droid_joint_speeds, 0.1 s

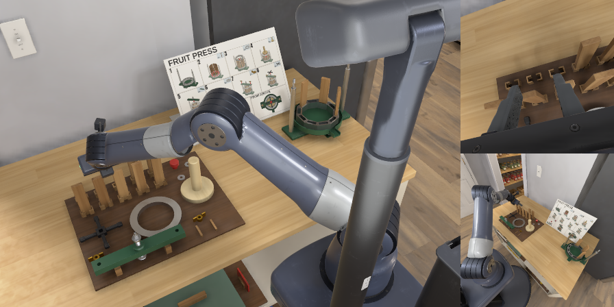R joints -43 61 51 -39 44 -113, 645 416 174, 64 0 -77, -1 -100 -1, 43. Torso joints 546. Base. Camera -329 491 1041, 66 -32 -68, -47 -88 -4

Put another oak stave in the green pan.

[-0.01, 0.02, -0.03, 0.00, 0.02, 0.00, 0.61, 0.000, 0.011, 0.048, 0.00]
